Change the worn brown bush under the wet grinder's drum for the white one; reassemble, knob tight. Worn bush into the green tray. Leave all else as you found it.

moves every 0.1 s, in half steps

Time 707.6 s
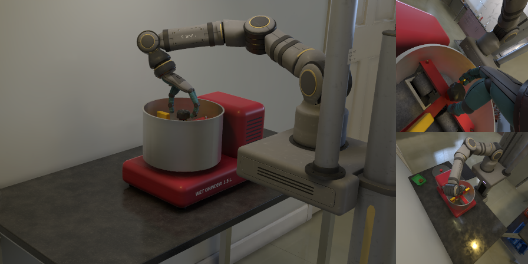C519 R495619646500600499593500464057t511505604i520576605m505575605e546560646

R502482501501364503500e491400436
R502482501502364501500e513408449
R503480502500362500500
R502478501500362500500
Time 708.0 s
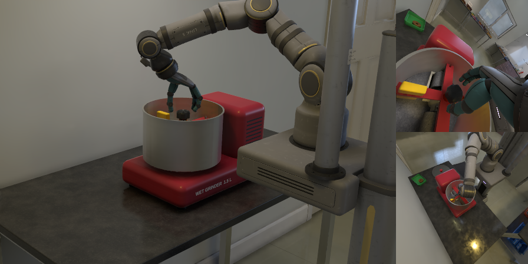C519 R495616646500600500590500544056t512505604i520574606m505574606e547544637

R502476501499362502500
R502476501499362502500
R502474501500364500500
R503478499500388500500e588452485
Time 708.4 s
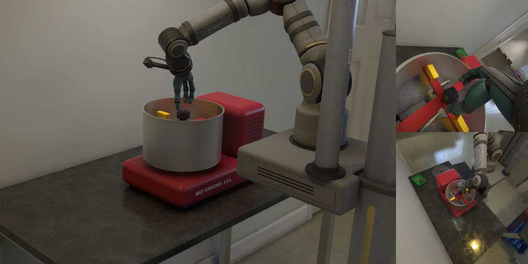C519 R495612646499600499538501592056t512505604i520574606m505574606e561532634

R501486498500432500500
R500494500500472500500
hold
hold
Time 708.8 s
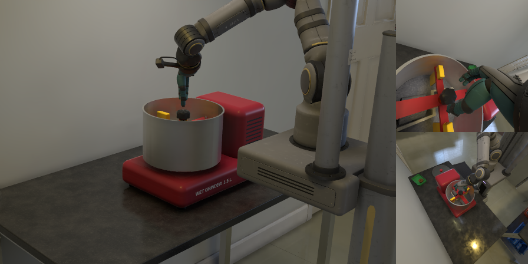C519 R495610646500600500498500600056t512505604i520574606m505574606e568529633

R502500501
R509496508
R522486520
R543476539500504500500
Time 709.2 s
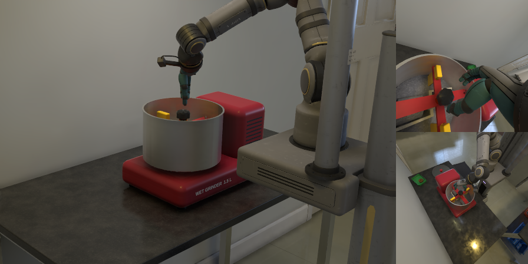C519 R497609648500600500499500600056t512505604i520574606m505574606e569528632

R567468558500504500500
R584472575500506500500e583474475
R596480586500506500500e586480477
R601490589500508500500
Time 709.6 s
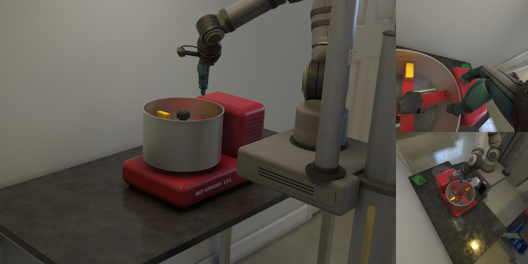C519 R511604660500600500502500600056t512505604i520574606m505574606e582524628

R603496590500508500500
R605498591500508500500
R604500593500508500500
R604500593500508500500
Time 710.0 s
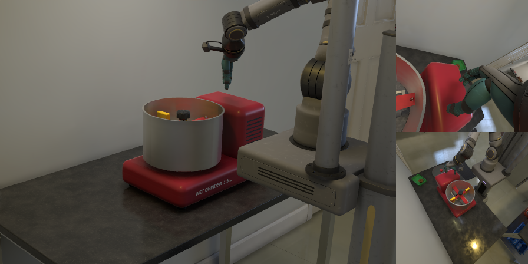C519 R527604674499600500506500600056t512505604i520574606m505574606e596523626

R602500592501508498500
R603500590501506498500
R603500590501506498500
R603506590500506500500
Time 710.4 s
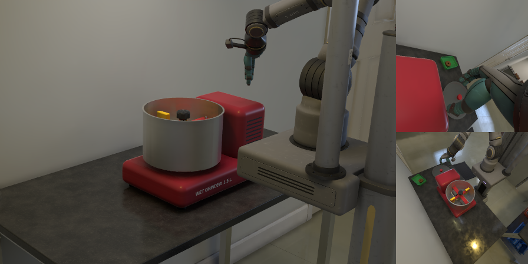C519 R547604692500600500510500599056t512505604i520574606m505574606e606526625

R600516591500508500500
R595538585500508500500
R583564577e529540535
R574586565503506499500e525548544
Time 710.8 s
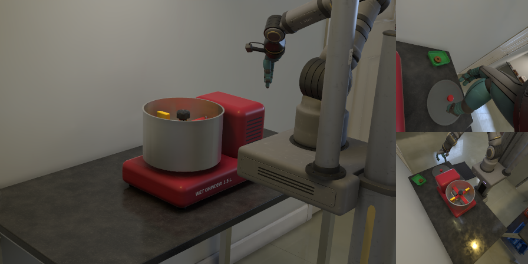C519 R563611706500600499514501599056t512505604i520574606m505574606e613532628

R566600560e524556550
R564606556503504499500e521560551
R560610554501504498500e520568552
R557612551e516572550
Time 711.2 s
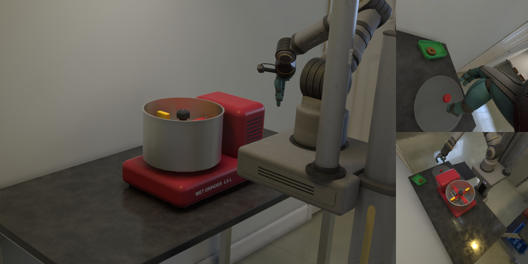C519 R573627715500600500517500599056t512505604i520574606m505574606e617542637

R554614549500504500500e515578549
R549612546e511580544
R547608542502504501500e510580538
R538594536e506572531
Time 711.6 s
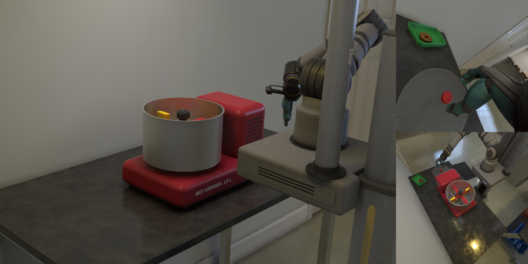C519 R584649724500600500519500598056t512505604i520574606m505574606e619555645

R530572528e501556523
R518546517501502498500e500538514
R509522508
hold
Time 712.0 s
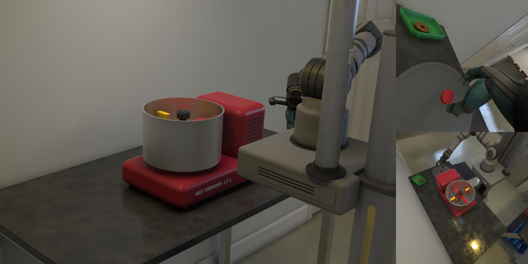C519 R587657727500600500520500598056t512505604i520574606m505574606e619563648

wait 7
R497498501
hold
hold
R500514500t501504501i500496500m500496500
R500530500t501512500m500495499
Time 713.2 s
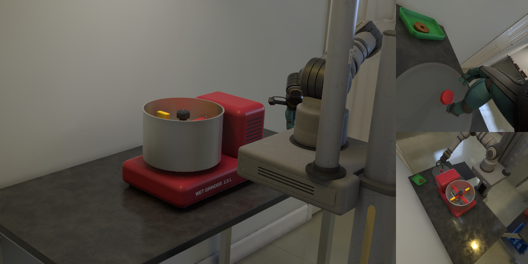C519 R587657727500600500520500598055t512505604i520573606m505573606e619564648

R502548501t500503500i500499500m500498500
R502554501t500504500i500498500m500497500
R502550501t500497500m500499500
R500540500m500499500e501534506
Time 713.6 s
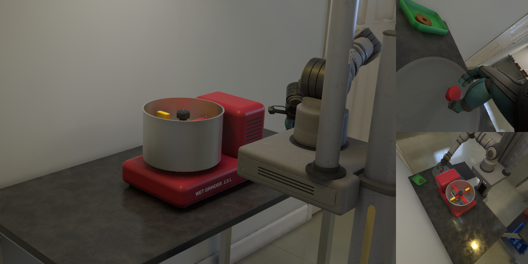C519 R587665727500600500520500598046t513511605i520571606m505569606e618569650

R500524500m500501500
Rt500499500m500501500
R500502500
hold
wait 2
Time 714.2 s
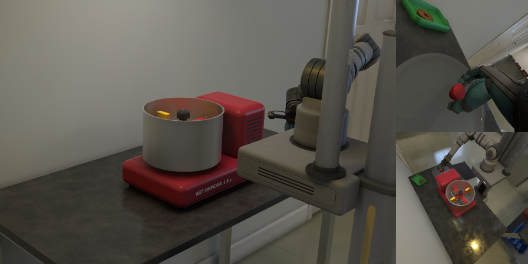C519 R587669727500600500520500598047t513509605i520569606m505570605e619572651

hold
Rt500505500i500495500m500495500
hold
Ri500495500m500495500
Rt500504500i500495500m500495500
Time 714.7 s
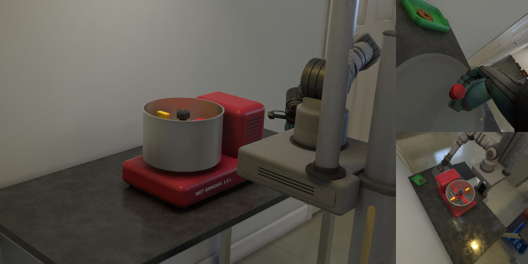C519 R587669727500600500520500598038t513513605i520565606m505565605e619572650

Rt500504500i500494500m500495500
Rt500504500i500494500m500495500
Rt500504500i500494500m500495500
Rt500501500i500498500m500499500
Rt500508499i499496499m500496499
Rt501516496i499492498m500493497
Rt502522494i499490497m500490496
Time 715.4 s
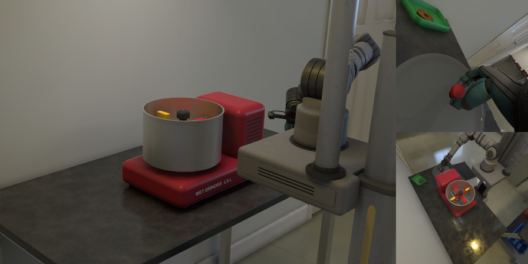C519 R587669727500600500520500598029t513517605i520559606m505560605e619572650

Ri499490497
R499488502t502521494i498488497m499489497
R499468502
R496438499
R492410494e505432479
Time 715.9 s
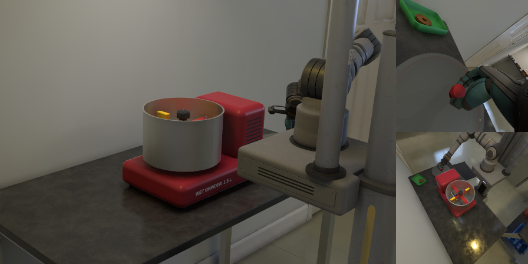C519 R587663727500600501520499598028t513518604i520559606m504559606e619569650

R485388487500502500500e505422472
R478374480499504502500e501416467
R471368475e492410463
R469366474500504500500e488410458
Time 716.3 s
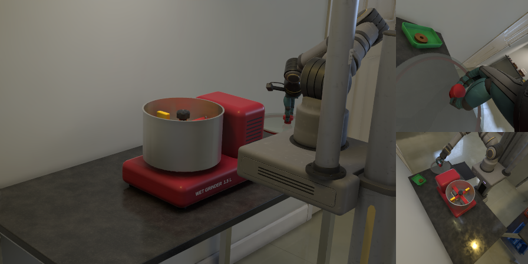C519 R583642724499600500522500598028t513518604i520559606m504559606e619554644

R468366473500504500500e486416454
R468366473500506500500e485424451
R468364473
R468364473498506499500
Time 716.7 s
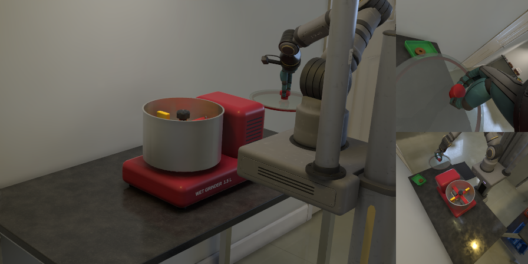C519 R579622719500600501524499597028t513518604i520559606m504559606e617541636

R459372464498506499500
R445388453500508500500
R427416437500510500500e467454460
R410448423499514502500
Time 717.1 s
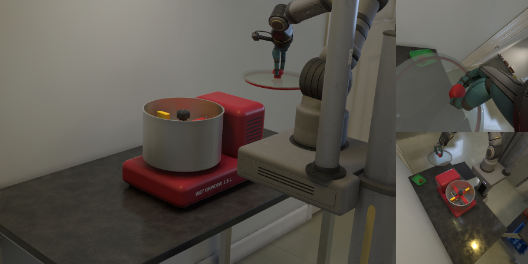C519 R568601710500600501529499596028t513518604i520559606m504559606e611530627

R398476415499516502500
R394492410500516500500
R394496410500516500500t500521494
R395498409498516499500
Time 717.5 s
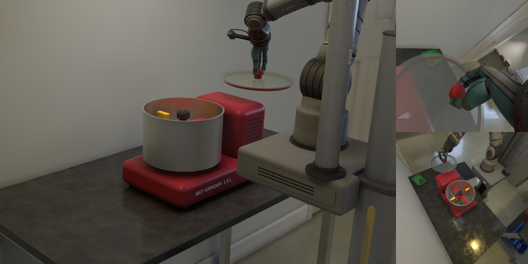C519 R550599695500600501539499592028t513518604i520559606m504559606e602524624

R397498410497516501500
R395498409498516499500
R396498411500516500500
R394498410500516500500
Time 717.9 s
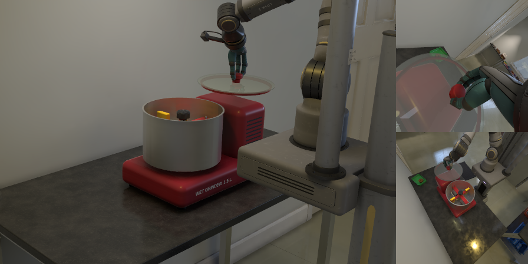C519 R534599681500600501546499589028t512518604i520559606m504559606e590522625

R396498411499516502500
R395498409499516502500
R395498409500514500500
R395500409500514500500e410534533
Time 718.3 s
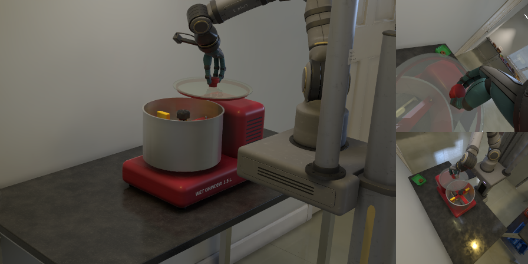C519 R514599663500600501556499583028t512518604i520559606m504559606e577525630

R399502411500514500500
R404506417500514500500
R419514430500512500500
R441524448500508500500
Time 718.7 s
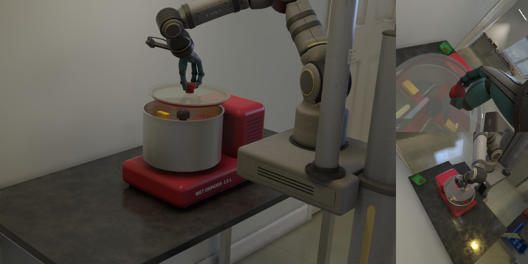C519 R498601649500600501562499578028t512518604i520559606m504559606e561532633

R465524469
R486516485499502502500
hold
hold
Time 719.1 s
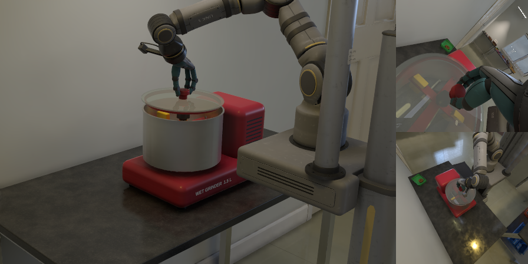C519 R495604646500600501564500577028t512518604i520559606m504559606e555535634

hold
hold
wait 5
R503496502
hold
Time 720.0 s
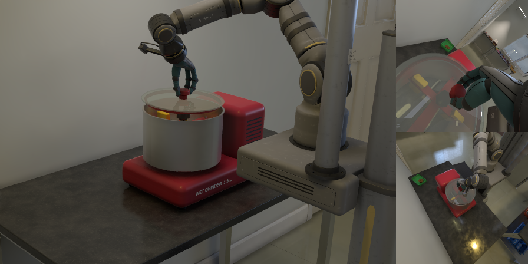C519 R495604646500600500563500577028t512518604i520559606m504559606e555535634

hold
hold
R500514500
R500530500
R500538500
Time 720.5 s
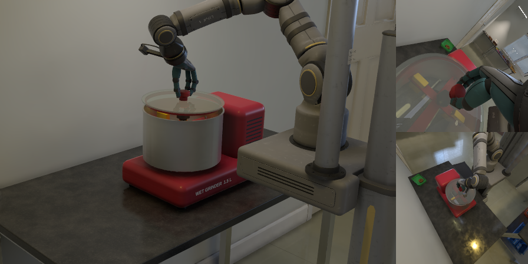C519 R495606646500600500563500577028t512518604i520559606m504559606e555535634

R499534502
R500520500
hold
hold
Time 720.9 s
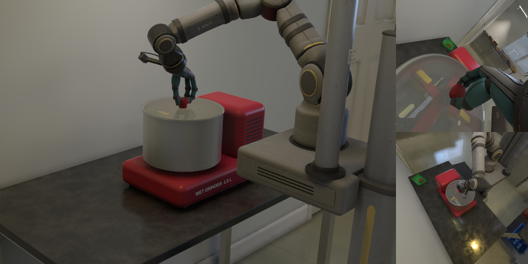C519 R495610646500600501563500577028t512518604i520559606m504559606e554537635

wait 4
Rt501511498i500494499m500494498
R501500503500498500500t500499500i500499500m500499500
Ri500501500m500501500
R501496503t500499500i500502500m500502500
R500480500t500499500i500503500m500503500
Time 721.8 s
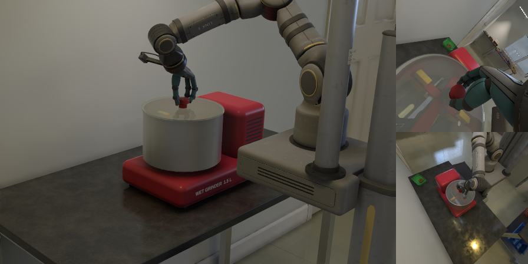C519 R495610646500600501563500578032t512515605i520560606m504560606e554537635

R503456499t500498500i500503500m500503500
R506428495t500493500i500508500m500508500
R512408489t500488500i500513500m500513500e528468480
R521398483t500485500i500517500m501517500e536460472
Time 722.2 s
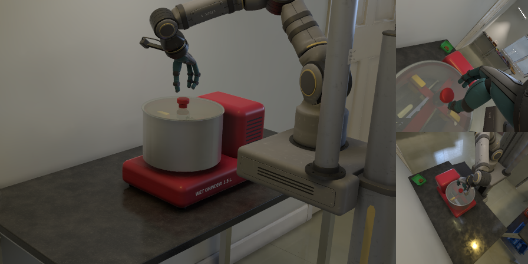C519 R496598645499600501563500578050t512507605i520570606m504570606e557533632

R527400478e539452454
R526416479e534454451
R520438482m500503499e523468460
R511464491498500499500
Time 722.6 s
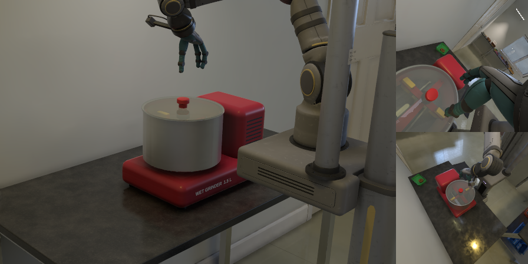C519 R500584641499600501563500578069t512498605i520580606m505581606e563525625

hold
hold
hold
hold
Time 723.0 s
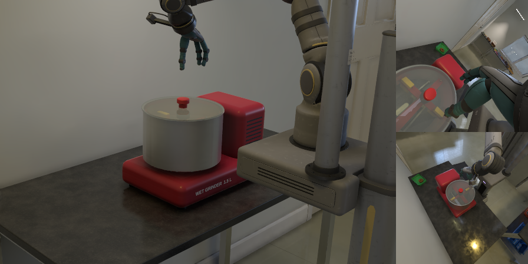C519 R501583641500600500563500578069t512498605i520580606m505581605e564525624

hold
hold
hold
hold
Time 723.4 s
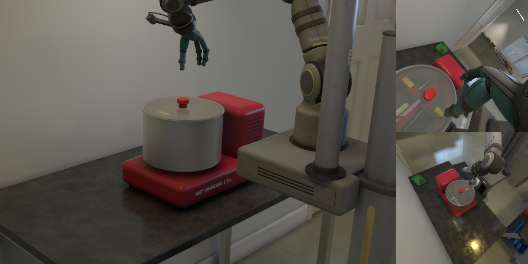C519 R501583641500600500563500578069t512498605i520580606m505581605e564525624

hold
hold
hold
hold
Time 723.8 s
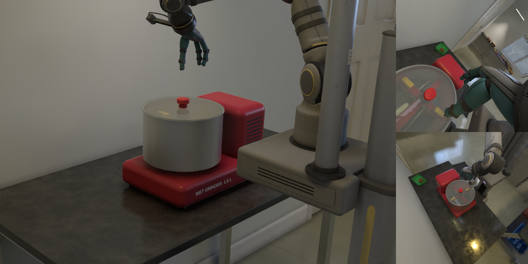C519 R501583641500600500563500578069t512498605i520580606m505581605e564525624

done
